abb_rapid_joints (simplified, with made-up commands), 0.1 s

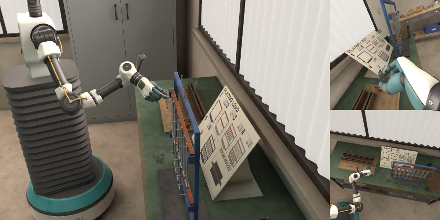R joints 7 40 106 -18 -80 135, 493 -543 970, 80 -25 -55, -30 -96 1, 10, tips 15 28 124, 15 63 126, 7 44 68, -10 41 60, -21 40 55. Torso joints 315. Base. Camera -23 -1841 1681, 32 81 -49, 92 -38 -3
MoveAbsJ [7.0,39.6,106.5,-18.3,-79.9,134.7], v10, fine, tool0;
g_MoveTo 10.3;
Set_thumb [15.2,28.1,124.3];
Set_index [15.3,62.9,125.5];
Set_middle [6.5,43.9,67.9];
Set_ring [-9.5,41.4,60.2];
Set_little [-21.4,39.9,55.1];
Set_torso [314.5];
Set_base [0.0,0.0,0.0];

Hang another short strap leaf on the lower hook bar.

MoveAbsJ [6.9,39.7,106.6,-18.2,-79.9,134.8], v200, fine, tool0;
g_MoveTo 0.0;
Set_thumb [15.7,34.2,122.8];
Set_index [16.0,57.4,123.9];
Set_middle [6.5,43.9,67.8];
Set_ring [-9.6,41.0,60.6];
Set_little [-21.2,39.9,55.1];
Set_base [-18.4,-28.9,0.0];
